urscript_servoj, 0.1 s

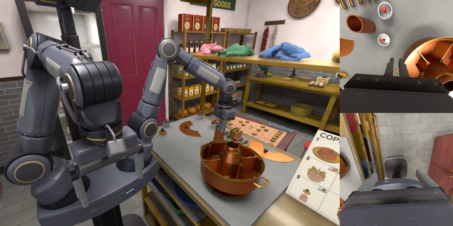R joints 91 -42 99 92 22 84 6, 375 -39 1172, 0 0 -100, 0 -100 0, 110. L joints 95 5 38 99 -16 61 19, 230 559 1043, 0 0 -100, 94 -35 0, 13. Torso joints 562. Base. Camera 664 -105 1458, -73 56 -40, 61 79 -1
servoj([1.5943, -0.7329, 1.7299, 1.6055, 0.3786, 1.4705, 0.1125]) # right
rq_move(0) # right
servoj([1.6535, 0.0930, 0.6708, 1.7244, -0.2809, 1.0623, 0.3247]) # left
rq_move(224) # left
set_torso([0.562])
set_base([0.000, 0.000, 0.0000])

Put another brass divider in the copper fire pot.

servoj([1.5942, -0.7328, 1.7296, 1.6067, 0.3781, 1.4696, 0.1120]) # right
servoj([1.7122, 0.2282, 0.6967, 1.5667, -0.3532, 1.1079, 0.3382]) # left
rq_move(225) # left
set_base([0.000, 0.000, -0.0002])
